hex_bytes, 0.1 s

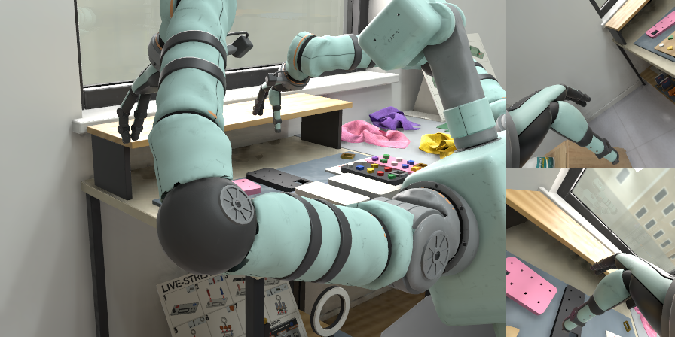R 31 301 1415, -15 98 14, -43 -20 88, 81, tips 13 -10 103, 18 89 104, 3 90 105. L -129 211 861, 0 100 0, 77 0 -64, 81, tips 13 10 103, 18 -89 104, 3 -90 105. Base. Camera 479, 0 28 96, 100 0 0

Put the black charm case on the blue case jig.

7767E184E88D7D0946000800800800800800800800800800800800800800800800000800800800800800800800800800800800800
